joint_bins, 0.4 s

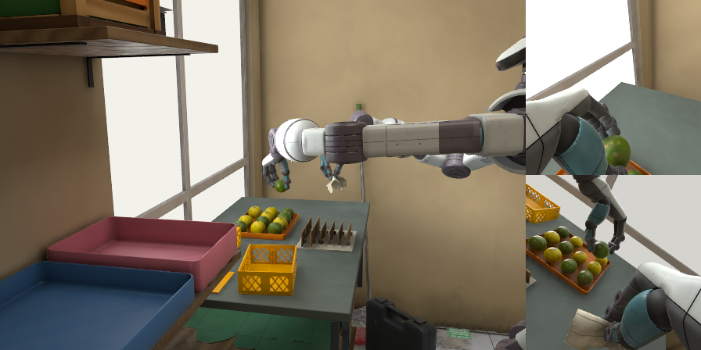R joints 90 20 -50 89 50 -80 16, 845 40 172, -1 1 -100, 82 57 0, 0, tips 21 47 154, 34 62 155, 9 63 155. L joints 116 45 -92 73 90 -43 29, 954 237 159, -1 -34 -94, -99 10 -2, 45, tips 21 -24 153, 34 -89 154, 9 -90 154. Torso joints 416. Base. Camera -346 1654 574, 69 -70 -19, -71 -70 -2

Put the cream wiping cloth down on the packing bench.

117 126 122 122 119 141 124 0 128 128 128 128 128 128 128 128 128 131 114 121 87 113 115 88 65 128 128 128 128 128 128 128 128 128 129 128 128 128
